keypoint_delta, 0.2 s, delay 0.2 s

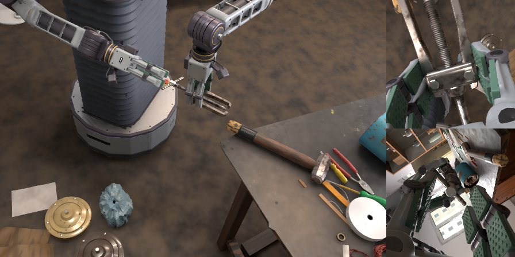R -24 788 824, 92 15 -37, 19 65 74, 46. L 98 799 776, 3 100 -2, -38 -1 -93, 60. Camera 996, 8 78 62, 99 -10 0

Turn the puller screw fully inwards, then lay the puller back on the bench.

R505501498517479530487520471 L500498500503501509496500491
